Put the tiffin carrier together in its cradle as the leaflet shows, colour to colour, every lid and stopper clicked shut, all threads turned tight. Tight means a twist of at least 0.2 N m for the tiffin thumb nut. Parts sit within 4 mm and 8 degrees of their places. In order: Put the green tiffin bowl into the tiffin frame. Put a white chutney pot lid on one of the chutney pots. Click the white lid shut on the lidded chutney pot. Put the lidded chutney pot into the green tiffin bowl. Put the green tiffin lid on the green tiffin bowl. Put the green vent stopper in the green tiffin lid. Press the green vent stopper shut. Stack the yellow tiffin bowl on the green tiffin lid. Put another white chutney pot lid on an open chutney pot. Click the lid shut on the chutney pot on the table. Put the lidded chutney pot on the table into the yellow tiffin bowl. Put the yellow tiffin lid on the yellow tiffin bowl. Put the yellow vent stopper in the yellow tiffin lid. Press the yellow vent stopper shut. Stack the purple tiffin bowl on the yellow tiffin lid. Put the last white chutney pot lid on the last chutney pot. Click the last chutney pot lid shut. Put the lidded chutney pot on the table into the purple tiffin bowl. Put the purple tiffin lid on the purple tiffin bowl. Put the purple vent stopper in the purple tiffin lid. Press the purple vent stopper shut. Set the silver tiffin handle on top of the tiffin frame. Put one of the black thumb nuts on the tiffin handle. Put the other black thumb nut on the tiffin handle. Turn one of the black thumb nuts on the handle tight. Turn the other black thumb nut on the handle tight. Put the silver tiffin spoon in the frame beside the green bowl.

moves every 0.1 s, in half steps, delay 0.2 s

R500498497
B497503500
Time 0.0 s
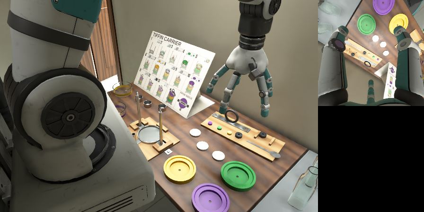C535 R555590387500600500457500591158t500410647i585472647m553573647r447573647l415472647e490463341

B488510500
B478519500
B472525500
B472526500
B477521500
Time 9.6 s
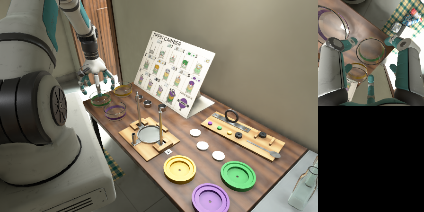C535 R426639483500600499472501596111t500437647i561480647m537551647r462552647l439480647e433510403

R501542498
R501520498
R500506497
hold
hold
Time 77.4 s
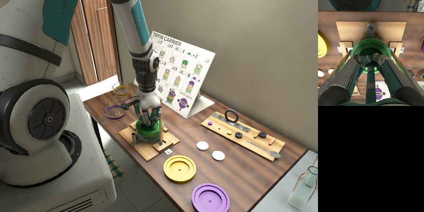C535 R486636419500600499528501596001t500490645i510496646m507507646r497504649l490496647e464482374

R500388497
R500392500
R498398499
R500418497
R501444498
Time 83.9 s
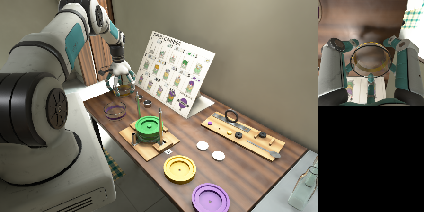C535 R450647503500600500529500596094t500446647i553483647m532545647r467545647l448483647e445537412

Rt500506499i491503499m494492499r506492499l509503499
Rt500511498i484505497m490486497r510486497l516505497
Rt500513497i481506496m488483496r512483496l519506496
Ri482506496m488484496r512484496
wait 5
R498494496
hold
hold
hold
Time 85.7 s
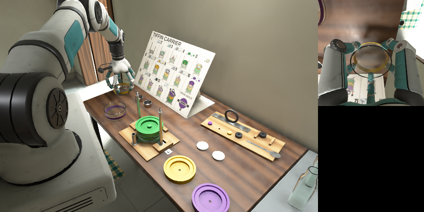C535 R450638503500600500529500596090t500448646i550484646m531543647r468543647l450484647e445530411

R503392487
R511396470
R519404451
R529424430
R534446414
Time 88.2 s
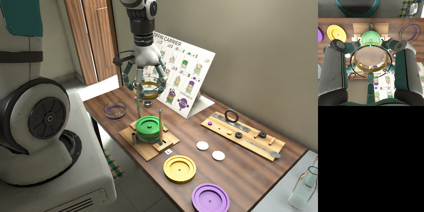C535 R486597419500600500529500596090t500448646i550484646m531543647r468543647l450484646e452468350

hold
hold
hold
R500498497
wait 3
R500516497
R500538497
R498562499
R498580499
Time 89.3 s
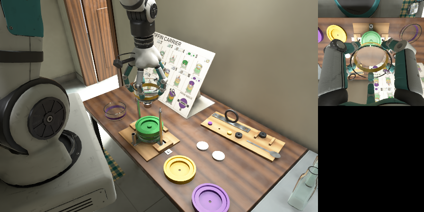C535 R486601419500600500529500596090t500448646i550484646m531543647r468543647l450484646e453469352

R500592497
R500592497
R500578497
R500560497
R498540496
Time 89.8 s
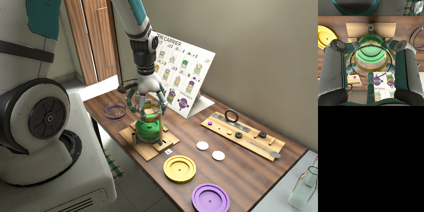C535 R486625419500600499529501596090t500448646i550484646m531543647r468543647l450484646e461478368

R498524496
R500510497
hold
hold
Rt500509499i487505498m490489498r510489498l513505498
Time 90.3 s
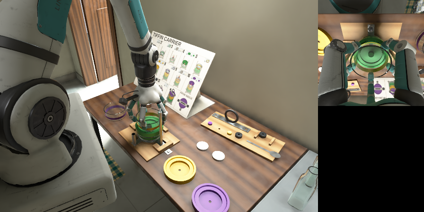C535 R486632419500600500529500596091t500447646i551484647m532544647r468543647l449484647e463481373

Rt500503500i496502500m497496500r503496500l504502500
Rt500499500i501500500m500501500r500501500l499500500
hold
Rt500499500m500501500r500501500
Rt500499500i501500500l499500500
Rt500497500i503499500m502502500r498502500l497499500
Rt500494500i507498500m504505500r496505500l493498500
Rt500493500m504506500r496506500
Rt500495500m503504500r497504500
Rm501501500r499501500
hold
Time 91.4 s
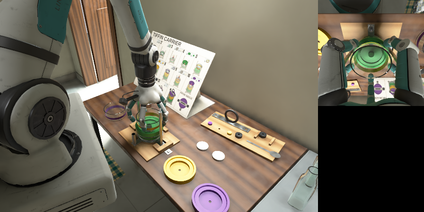C535 R486632419500600500529500596107t500439646i558481647m536550647r464550647l442481647e463481373

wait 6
R498496499
R498486499
R500470497
R498448496
R500430497
R498416499
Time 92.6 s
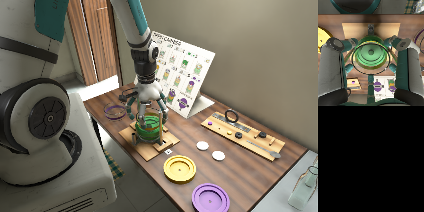C535 R486626419500600500529500596107t500438646i558481647m536550647r463550647l441481647e461478368

R498410499
R500412497
R500420497
R501438498
R500456500
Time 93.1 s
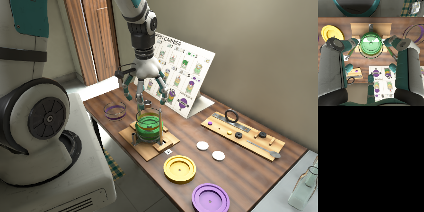C535 R486603419500600500529500596107t500438646i558481647m536550647r463550647l441481647e454469353

R498478499
R500492497
hold
hold
hold
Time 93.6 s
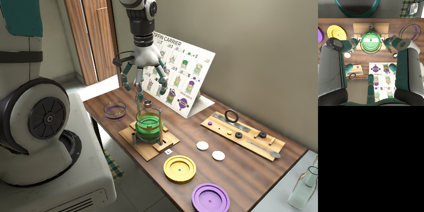C535 R486597419500600500529500596107t500438646i558481647m536550647r463550647l441481647e452468350

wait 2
R515502491500498500500t500504500i497501500m498498500r502498500l504501500
R535506485500496500500t500507500i493502500m496495500r504495500l507502500
R559512478500492500500t500510500i490503500m494492500r506493500l510503500
R574516473500488500500t500511500i489503500m493491500r507491500l511503500
R585518469500486500500t500512500i489503500m493490500r507490500l511503500
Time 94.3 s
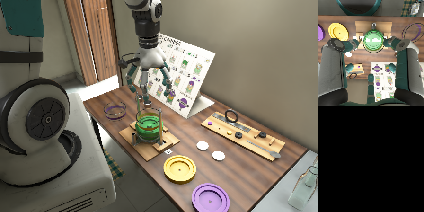C535 R493599416500600500526500597096t500445646i553483647m533546647r467546647l447483647e455469351

R592518467501482498500t500512500i489504500m493490500r507490500l511504500
R593520465500480497500t500512500i489504500m493490500r507490500l511504500
R592520467498480499500t500507500i489504500m493491500r507491500l510503500
R588530468500480500500t500510497i485505496m491487495r510487495l514504496
R581542471501480498500t500501500i499500500m499499500r501499500l501500500
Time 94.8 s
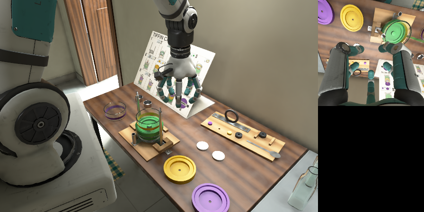C535 R518605408499600499509501600062t500462647i538488647m523532647r477532647l462488647e467473354

R567560475500480497500t500502500i500500501m500499500r500499500l501500500
R552574478500482497500t500508498i487504496m492490496r508489496l513504496
R533584485501484498500t500523489i468510482m480473483r520473482l532510483
R516582493501488498500t500501500i498500499m499499500r501499500l501500500
R504566495498492499500t500491504i513496505m508510505r492511505l488496505
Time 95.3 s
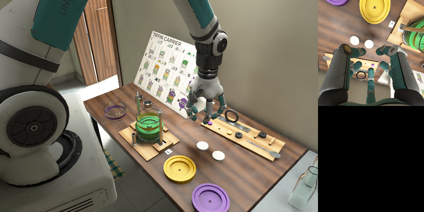C535 R535623402499600500492500600030t500474643i521493642m513518641r487518642l479493642e483483360

R500544497498494499500
R498520499501498498500
hold
R500498497
hold
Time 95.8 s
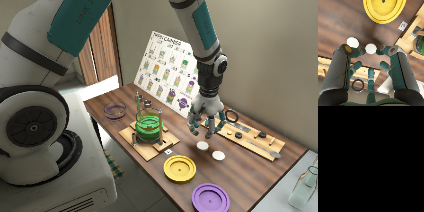C535 R535633402500600499487501599053t500465647i533489647m520528646r480528646l467489646e488489364

hold
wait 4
R498512499
R498528499
R497546497
R498558496
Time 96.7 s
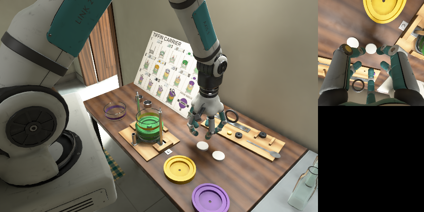C535 R536635402500600500487500599054t500465647i533489647m521528646r480528646l467489646e489491365

R498560496
R500554497
R498540499
R498524499
R500510497
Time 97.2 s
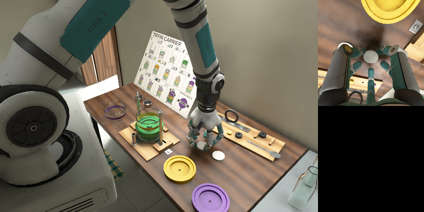C535 R535651402500600499487501599054t500465647i533489647m521528646r480528646l467489646e496500370

hold
hold
Rt500504500i497501500m498498500r501497500l503501500
Rt500507500i493502500m496495500r503495500l506502500
Rt500505500i490503500m494492500r505492500l509503500
Rt500506500i495501500m497496500r503496500l504502500
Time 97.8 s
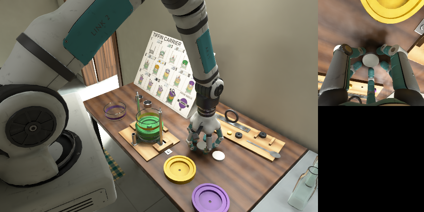C535 R535652402500600500487500599052t500467647i533490647m520527646r480528646l468489646e496501370

Rt500505500i495501500m497496500r503496500l505502500
Rt500502499i498501499m499498499r501499499l502501499
Rt500503498i494502498m497495498r503496498l505502498
Rm497496498
Ri495502498
hold
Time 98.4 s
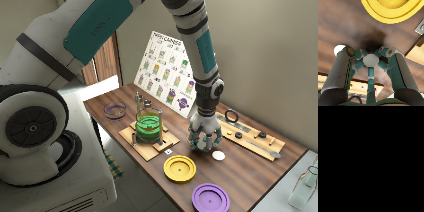C535 R535652402500600500487500599040t500472646i527492646m517523646r483523646l473491646e496501370

hold
R498484499
R497460500500504500500
R492432506500518500500
R483414515500532500500
R471416536500542500500
R457432555500550500500
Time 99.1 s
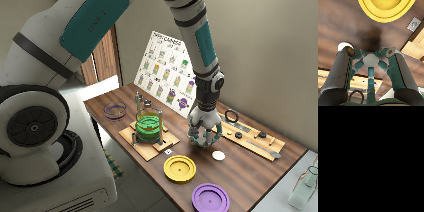C535 R534640404500600500500500600040t500472646i527492646m517523646r483523646l473491646e490492367

R447454568500556500500
R443474573502560501500
R443486573502562501500
R445492571502562501500
R444492568502560501500
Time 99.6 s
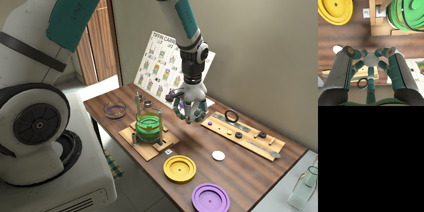C535 R520629422500600500551500586040t500472646i527492646m517523646r483523646l473491646e478488372

R444492568502560501500
R446492569500562500500
R446492569500562500500
R445492571502560501500
R443492573502560501500
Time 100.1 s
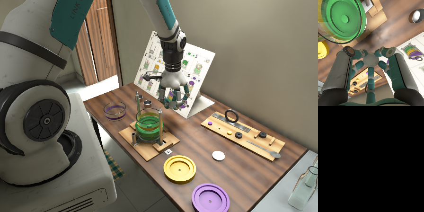C535 R505627442500600499589500545040t500472646i527492646m517523646r483523646l473491646e471491381

R439492574502560501500
R438492579503558500500
R438496579500552500500
R443500573500544500500
R457508553502530501500
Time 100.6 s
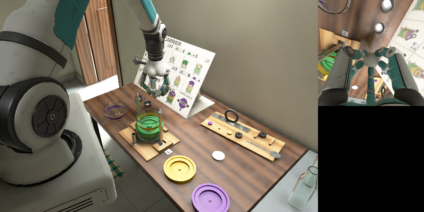C535 R489626464500600499600500493040t500472646i527492646m517523646r483523646l473491646e463497390

R472514531503518500500
R487510513
R495502503502502501500
R498498499
hold
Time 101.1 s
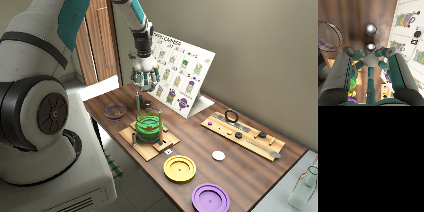C535 R483628472500600500597500477040t500472646i527492646m517523646r483523646l473491646e460502395

hold
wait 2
R497512495504500495500
R494528492508500491500
R492540491510500485500
R494546492512500482500
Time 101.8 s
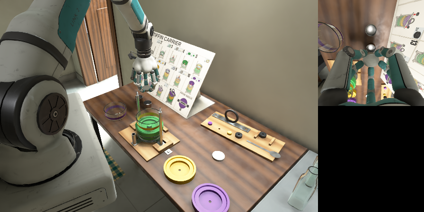C535 R482631472501600502597499477040t500472646i527492646m517523646r483523646l473491646e460502395

R492550494513500485500
R494548495510500488500
R498534496
R500522497
R501510498
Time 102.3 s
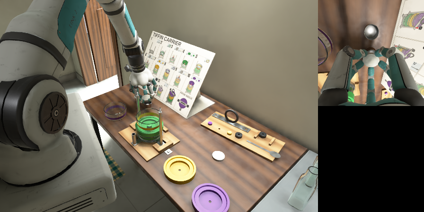C535 R481644471515598511596488476040t500472646i527492646m517523646r483523646l473491646e457506398

R500504497
R500500497t500502499m496496498
R501500498
R503498503
R504498501
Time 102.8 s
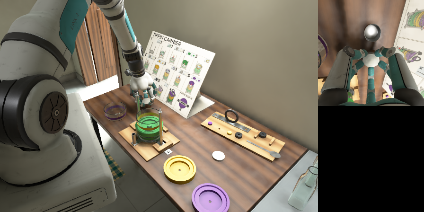C535 R482646471515598511596488476040t500472646i527492646m516523646r483523646l473491646e457507399

R504498501499500502500
R504498501496500507500
R504500501493500512500
R504502501489500514500
R503504503487500515500
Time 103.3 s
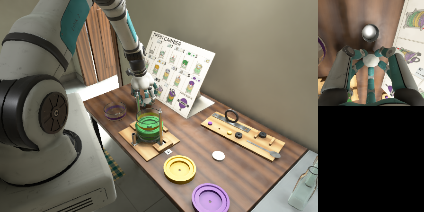C535 R483647472510599508597492476040t500472646i527492646m516523646r483523646l473491646e459509400

R502502501490500515500
R501500498494500511500
hold
hold
Rt500501500i497501499m498496499r503497499l503502499
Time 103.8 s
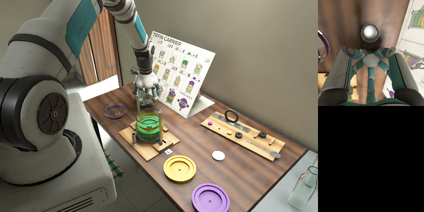C535 R483648473499600500597501477040t500472646i527492646m516523646r483523646l473491646e463514402

Ri499501500m499499500r501499500l501501500
Rt500499500i501500500m500501500r500501500l499500500
Rm500501500r499501500
Rt500499500i501500500
Rt500499500i501499500m501501500r499501500l499499500
Rt500498500i501499500l498499500
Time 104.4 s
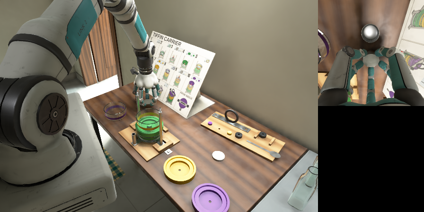C535 R483648473499600500597501477043t500471646i528492647m517524647r483524647l472491647e463514402

Rt500499500
R498496499t500499500i502499500m501501500
R500486497r499501500
R500476497
R500480497t500499500
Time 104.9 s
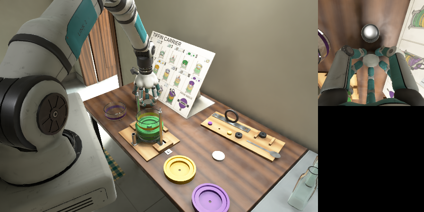C535 R483647473499600500597501477045t500469646i529491647m518525647r482525647l470490647e462513401

hold
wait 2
Rt500503500i496501500m498496500r502497500l504501500
Rt500507500i493502500m496494500r505494500l507503500
Rt500510500i490503500m494491500r506492500l510504500
Rt500511500i489504500m493491500r507490500l511504500
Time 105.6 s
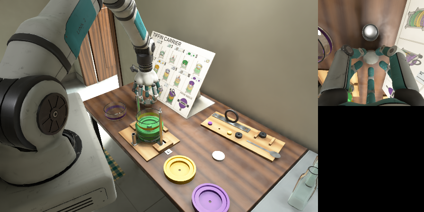C535 R483645473499600500597501477044t500469647i529491647m517524647r482525647l472490647e462512401

Rt500505500i494502500m496495500r504495500l506502500
Rt500505500i494502499m497496499r504495499l505501499
Rt500504498i494502497m496494497r504495497l506502497
Rt500512494i483505490m490485490r510486490l517505490
Rt500501500i499500500m500499500r500499500l501500500
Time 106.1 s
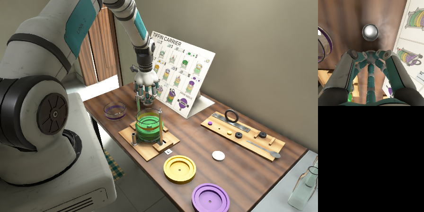C535 R483645473499600500597501477019t500482646i517495646m510514646r490514646l483495646e462512401

Rt500505498i492502496m495494496r505494496l507502496
R500504497t500505498i492503496m495494496r505493496l507503496
R500514497t500497501i504499502m502503502r498503502l496499502
R500520497t500496503i507499504m504506504r496505504l493498504
R498522499m504505503
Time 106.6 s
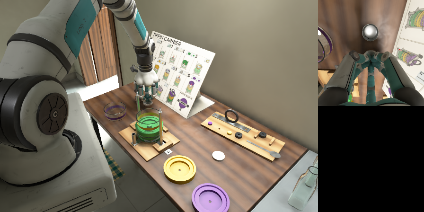C535 R483646472499600500597501477006t500487644i509496643m506508643r494508643l491496643e462513401

R500528497t500495503i505499503m504506503r497505503
Rt500494503i506498503m505506503r497506503l494499503
Rt500493504m505507504r496506504l494498504
Rt500492504i507498504m505507504r496507504l493498504
Rt500491505i508497505m506507505r495508505l492497505
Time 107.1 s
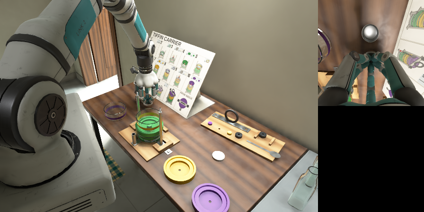C535 R483646473499600501597501477009t500487644i512496644m507511644r492510644l488496644e463514402

R500528497t500490505i509497505m507508505l491497505
R501530496t500489505i510497505r494509505l490497505
Rt500489505i511496505m508509505r494510505l490497505
R499532494t500488506i512496505m508509506r494511506l489496506
Rt500488506i512496505m508510506r494511506l488496506
Rt500487506i513496505m508510506r494512506l488496506
Rt500487506i512496505m509510506r494512506l487496506
Rt500486506i512497505m509510506r494513506l487496506
Ri511497505r494513506l486496506
R498524493t500486506m509510506r494513506
R498506493i510497505m510510506r494513506l486496506
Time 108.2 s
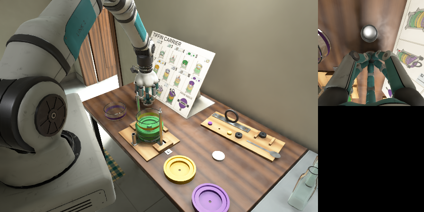C535 R483646473500600501597500477015t500484646i517495646m509513646r490512646l486495646e463514402

R506492487497504500500
R519484480498512499500t500496501i500500501m507507503l491497503
R530480473500518500500t500508496i493502496m500500499r499502500l498499500
R535480469500522500500t500510496i491503496m494494496r504492497l508502497
R529488474501518498500t500508497m493493496r505490496l510503496
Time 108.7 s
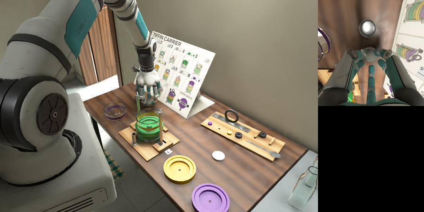C535 R488643469500600500594500467036t500477649i521493649m517521651r485523651l474492651e464510399

R513496487501510498500t500504498r504492496
Rt500502499m497497498
R498498499500500500500l502501499
hold
hold
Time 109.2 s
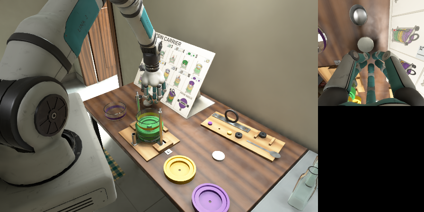C535 R491642467500600500592500461019t500483647i517495647m510514647r490514647l483495647e466508398

Rt500482499i503499499m506508499r494508499l490497499
Rt500478501
Rt500476502i502499500m506508499r493509500l490497499
Rt500470501m508511501r494508501l488496500
Rt500472499m508510501l486495501
Rl485495501
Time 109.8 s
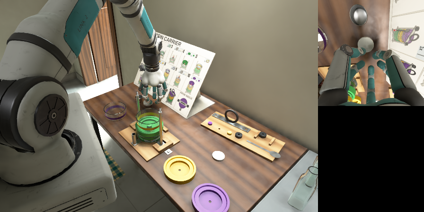C535 R491642467500600500592500461051t500456648i519494647m517523646r483523646l473491646e466508397

Rl485495500
Rm501502500l486495500
hold
hold
hold
